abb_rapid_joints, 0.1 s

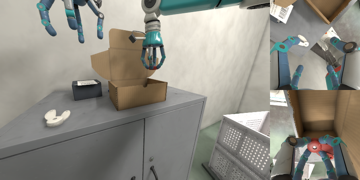R joints 100 52 -80 81 -78 95 -90, 532 -223 1050, 3 -8 -100, 77 -64 7, 29, tips 0 -21 123, 21 0 123, 0 21 123, -21 0 123. L joints 110 32 -68 74 -69 102 -15, 456 34 1134, -3 -3 -100, 9 -100 3, 89, tips 0 51 123, 51 0 123, 0 -51 123, -51 0 123. Torso joints 414. Base. Head -17 15. Camera 167 -28 1054, 92 -29 -27, -30 -95 0
T_ROB_R: MoveAbsJ [100.2,52.2,-79.6,81.3,-78.2,95.2,-90.4], vmax, fine, tool0;
T_ROB_R: g_MoveTo 28.6;
T_ROB_R: Set_thumb [0.0,-21.0,122.5];
T_ROB_R: Set_index [20.6,0.0,123.1];
T_ROB_R: Set_middle [0.0,20.9,123.0];
T_ROB_R: Set_ring [-21.2,0.0,123.3];
T_ROB_L: MoveAbsJ [109.8,31.7,-67.9,74.4,-69.3,102.5,-15.1], vmax, fine, tool0;
T_ROB_L: g_MoveTo 89.2;
T_ROB_L: Set_thumb [0.0,51.4,123.3];
T_ROB_L: Set_index [51.2,0.0,123.3];
T_ROB_L: Set_middle [0.0,-51.2,123.3];
T_ROB_L: Set_ring [-51.2,0.0,123.3];
Set_torso [413.7];
Set_base [0.0,0.0,0.0];
Set_head [-17.3,15.3];

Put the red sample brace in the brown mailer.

T_ROB_R: MoveAbsJ [100.5,48.4,-79.1,79.4,-79.0,96.2,-100.6], vmax, fine, tool0;
T_ROB_R: g_MoveTo 13.6;
T_ROB_R: Set_thumb [0.0,-11.8,118.6];
T_ROB_R: Set_index [5.0,0.0,115.5];
T_ROB_R: Set_middle [0.0,5.1,116.1];
T_ROB_R: Set_ring [-5.8,0.0,116.9];
T_ROB_L: MoveAbsJ [109.8,31.7,-67.9,74.3,-69.3,102.5,-15.0], vmax, fine, tool0;
T_ROB_L: g_MoveTo 89.7;
T_ROB_L: Set_thumb [0.0,51.6,123.3];
T_ROB_L: Set_index [51.6,0.0,123.2];
T_ROB_L: Set_middle [0.0,-51.6,123.2];
T_ROB_L: Set_ring [-51.6,0.0,123.2];
